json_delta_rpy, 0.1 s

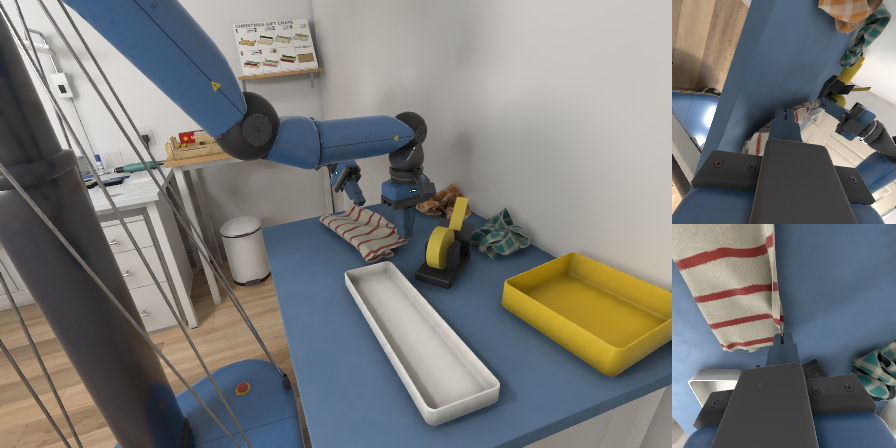R 561 -49 43, -1 5 -100, 97 22 0, 2. L 526 183 42, 16 -80 -57, 33 -50 80, 2. Base. Camera 275 -688 397, 18 89 -42, 97 -24 -10

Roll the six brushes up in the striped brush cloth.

{"right": {"position": {"x": -0.9, "y": 0.4, "z": -4.6}, "grip": 0.00}, "left": {"position": {"x": -1.1, "y": 0.1, "z": -4.1}, "rotation": {"roll": -0.1, "pitch": 1.7, "yaw": 0.9}, "grip": 0.00}}
